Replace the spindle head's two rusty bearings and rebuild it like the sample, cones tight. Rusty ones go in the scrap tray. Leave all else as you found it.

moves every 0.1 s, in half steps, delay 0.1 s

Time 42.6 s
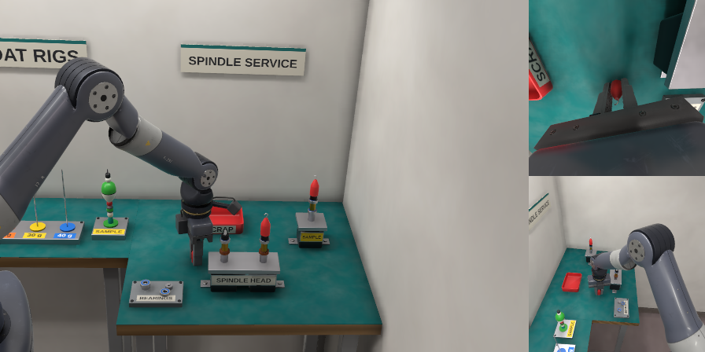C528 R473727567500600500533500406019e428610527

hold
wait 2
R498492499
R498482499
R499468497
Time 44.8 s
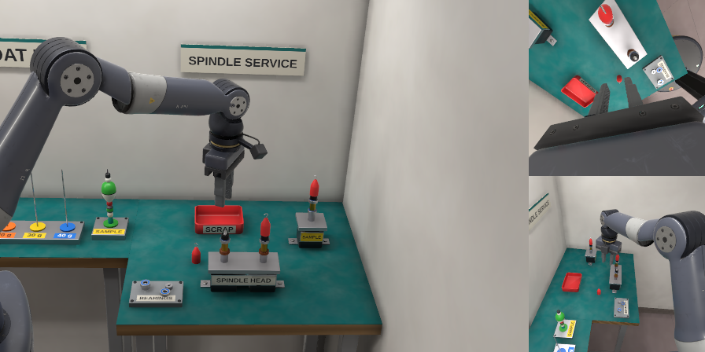C528 R489681559500600500466500406030e423597513

R560480467498534499500
R564482464498534499500
R564488464500532500500
R550504472501530498500
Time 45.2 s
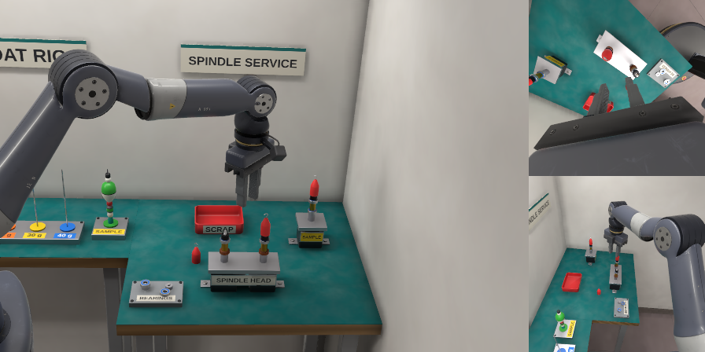C528 R503676552499600500443499418033e431602512

R532522482501526498500
R515546491500516500500
R503562495
R497562498
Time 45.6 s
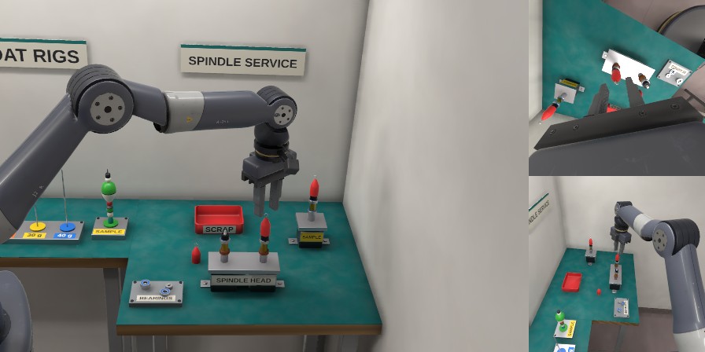C528 R511684548499600500428499430033e438608511

R497548498
R498532499
R498516499
hold
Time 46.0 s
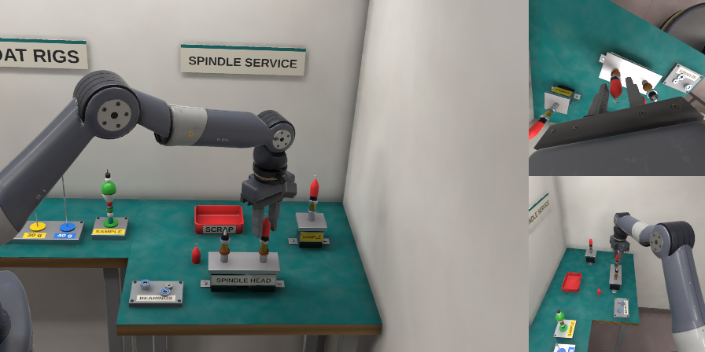C528 R511693548499600500428499430033e439610512

hold
R498498499500500500467
hold
hold
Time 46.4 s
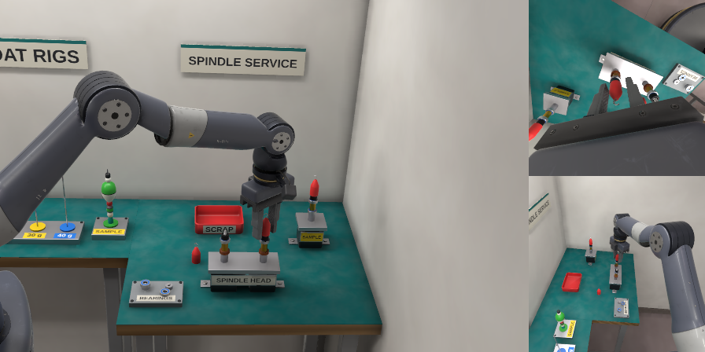C528 R511693548499600500428499430031e439610512

hold
hold
hold
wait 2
R498496496500458500500
